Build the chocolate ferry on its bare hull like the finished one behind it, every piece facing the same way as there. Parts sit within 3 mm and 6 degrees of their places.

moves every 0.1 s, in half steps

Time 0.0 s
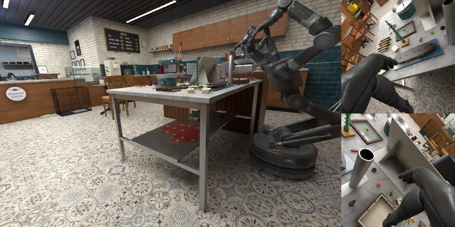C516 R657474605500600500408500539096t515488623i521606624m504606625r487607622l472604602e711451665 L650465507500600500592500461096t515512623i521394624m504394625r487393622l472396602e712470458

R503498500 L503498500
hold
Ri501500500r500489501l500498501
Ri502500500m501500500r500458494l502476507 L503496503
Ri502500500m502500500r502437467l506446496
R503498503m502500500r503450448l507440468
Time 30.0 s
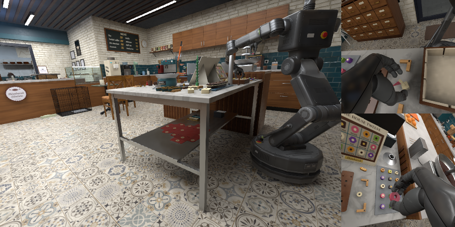C516 R736460689500600500461500592017t515527625i524558626m506561625r490543556l478542551e821415642 L688526659497597475401500511036t515479624i524428625m506428625r490460566l479461560e644454608

L501552499t500497500i500505500m500505500
L504538499t500497500i500505500m501505500
L503526497t499496500i500505500m501505500
L501514499t499496500i500505500m500505500
Lt500496500i500505500m500505500
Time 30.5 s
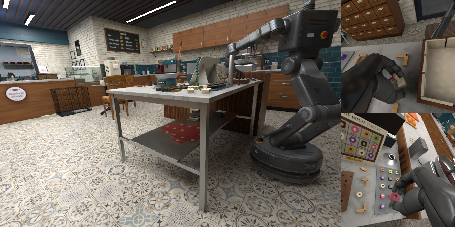C516 R736460689500600500461500592017t515527625i524558626m506561625r490543556l478542551e821415642 L689534659497597475401500511023t515474624i524436626m507435625r490460566l479461560e648459608

L499502499501500501500t500496500i500505500m500505500
Lt500496500i500506500m500505500
Lt500496500i500506500m500505500
Lt500501500i500501499m499505500
Lm499502500
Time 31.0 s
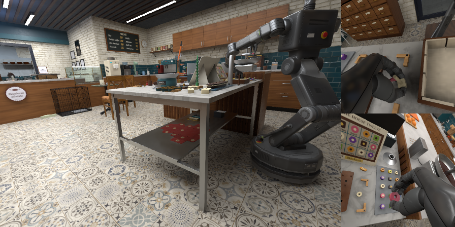C516 R736460689500600500461500592017t515527625i524558626m506561625r490543556l478542551e821415642 L689534659497597476401500511018t515473625i524441626m507440625r490460566l479461560e648459608

Lt501493499i499504499
Lt501488497i499506499m500502499r500499498l500500498
Lt501485496i499508498m500504498r500500497
Lt501487497m500505498r500500497l501500497
Li498509497r500500497
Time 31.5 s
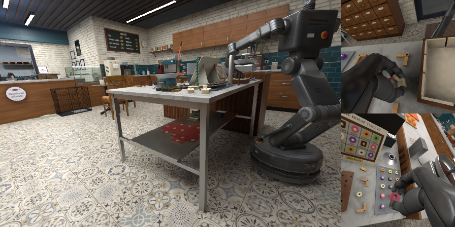C516 R736460689500600500461500592017t515527625i524558626m506561625r490543556l478542551e821415642 L688534659497597476401500511014t514470624i525441626m507440625r490460563l479461557e648459608

Lt502489497r500500497l501499498
Lr500500497l500500498
hold
Lr500500497l500500498
hold
Lr500499498l500499498
hold
L500496497
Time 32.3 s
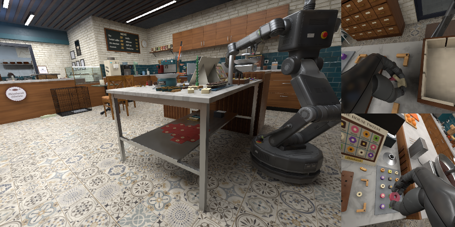C516 R736460689500600500461500592017t515527625i524558626m506561625r490543556l478542551e821415642 L689534659497597476401500511014t514470624i524442626m507440625r490460558l478460552e648459608

L500486497t503489497r499499499l500499499
L500468497e490480499
L501448499t503492498i498507498m499502499r500499499l500499499e484470499
L501424499r500498499e480462497
L503398497t502491498e474454492
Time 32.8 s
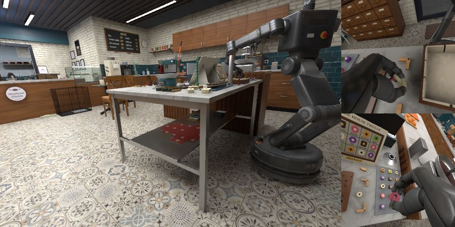C516 R735460689500600499461500592017t515527625i524558626m506561625r490543556l478542551e821415642 L688525659497597476401499511015t515471624i524441626m506440625r490458556l478458551e644454607

L503376497m500502500e474446492
L503368497e479446493
L501366499t501490497i499508497e484446496
L501364499t501491498e489448497
L504364499t502490498e493448499
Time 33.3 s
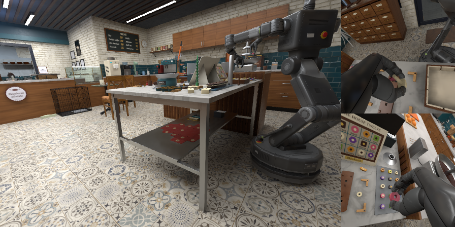C516 R736460689500600500461500592017t515527625i524558626m506561625r490543556l478542551e821415642 L688494659497597476401499511015t514471624i524442626m506440625r490457556l478458551e639440605

L504366499t502491498e497448500
L503378497t503490498e501452504
L501394499m500502499e504460504
L503420497e506468506
L503444497t502491498
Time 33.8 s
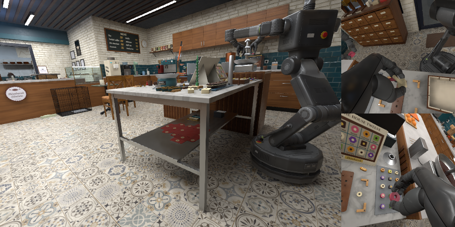C516 R736460689500600500461500592017t515527625i524558626m506561625r490543556l478542551e821415642 L688466659497597476401499511015t514471625i524442626m506440625r490457556l478458551e639429606

L503468497
hold
hold
hold
hold
hold
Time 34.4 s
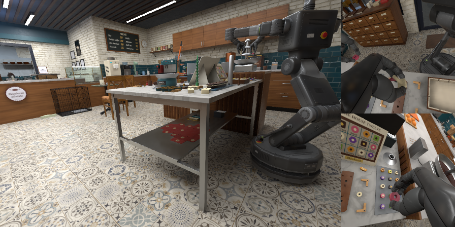C516 R735460689500600500461500592017t515527625i524558626m506561625r490543556l478542551e821415642 L688462659497597476401499511015t514471625i524442626m506440625r490457556l478458551e639428606

B498503504
B492511516
B484523532
L491496492 B476534548
B469542560
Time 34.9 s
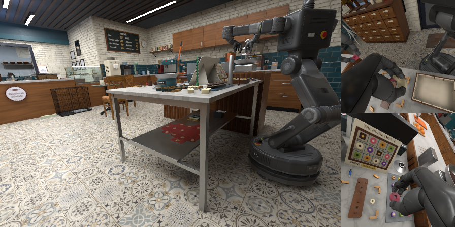C516 R713460678499600499451500587017t514527625i524558626m506561625r490543556l478542551e806415640 L669462643499597475400499500015t514471625i524442626m506440625r490457556l478458551e627428589

B465547568
B463549571
B465547568
B469542560
B475534550
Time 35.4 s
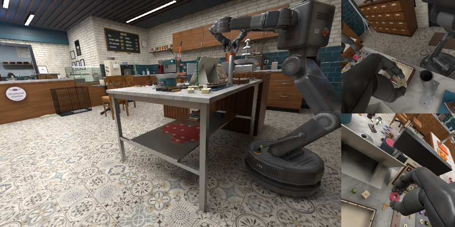C516 R662460641500600500432500573017t514527625i524558626m506561625r490543556l478542551e763415628 L628462596505597476403500476015t514471625i524442626m506440625r490457556l478458551e601428535

B483523535
B492511517
B498507509
B498513516
B495525531
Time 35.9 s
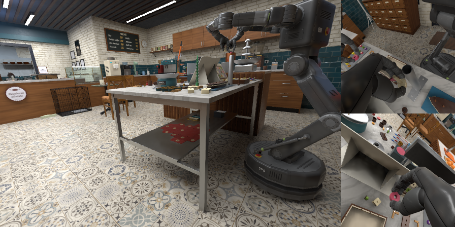C516 R650460632499600499427500568017t514527625i524558626m506561625r490543556l478542551e749415622 L620462585506597476405498469015t514471625i524442626m506440625r490457556l478458551e595428517

B491537545
B489547556
B487552563
B486554566
Rt503512497 B486553565
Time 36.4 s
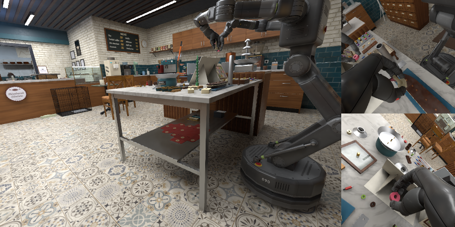C516 R606460591500600500413500550017t514527625i524558626m506561625r490543556l478542551e708415607 L586462538512597479414500449015t514471625i524442626m506440625r490457556l478458551e580428472

B488548559
B490542552
B492532540
B495521527
hold
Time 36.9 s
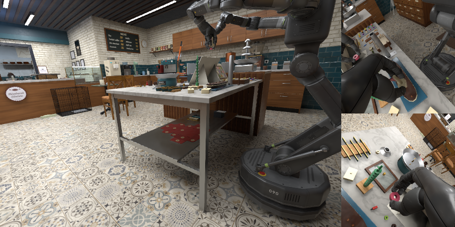C516 R583460560500600500407500537017t515527625i524559626m506561625r490543556l478542551e679415589 L572462505515597481423500437015t514471625i524442626m506440625r490457556l478458551e575428435

hold
hold
hold
hold
hold
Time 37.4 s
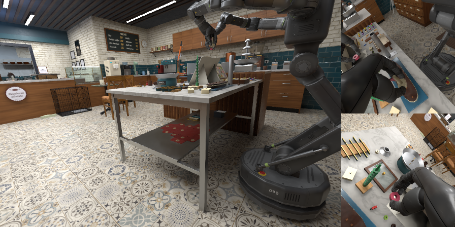C516 R584460562500600499407500537017t515527625i524559626m506561625r490543556l478542551e678415589 L572462507515597480422499437015t514471625i524442626m506440625r490457556l478458551e575428435

hold
Rt501512497
hold
hold
hold
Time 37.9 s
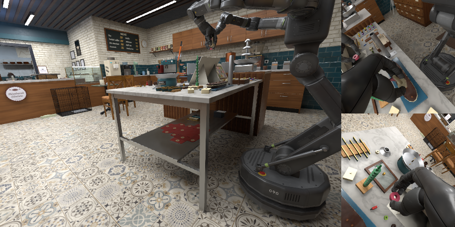C516 R584460562500600499407500537017t515527625i524559626m506561625r490543556l478542551e678415589 L572462507515597480422499437015t514471625i524442626m506440625r490457556l478458551e575428434

L501504499500492500500
L501514499500484500500
L501528501500468500500
L500540503500456500500
L501550504500444500500
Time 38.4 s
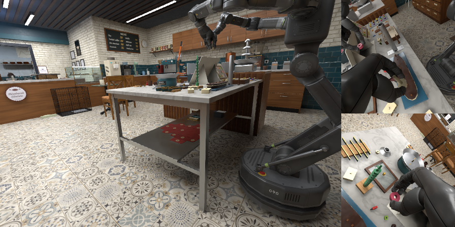C516 R584460561500600499407500537017t515527625i524559626m506561625r490543556l478542551e678415589 L572469507519597484440499420015t514471625i524442626m506440625r490457556l478458551e576430429

L501556504501438501500t503490497i498508497
L499558504501436501500t503491498e513516438
L499558504500436500500t503489497e515510442
L501558504500436500500t503488497i498509497m500503499e515506447
L501560504501434501500
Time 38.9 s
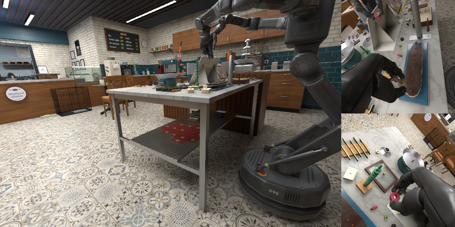C516 R584460561500600499407500537017t515527625i524559626m506561625r490543556l478542551e678415589 L572484508525597496491499400015t515471624i524442626m506441625r490457556l478458551e579434414

L501558504501434501500
L500558503501436501500
L501560504500434500500t502490498m500502499
L501560504500434500500t502488497
L503558506501434501500
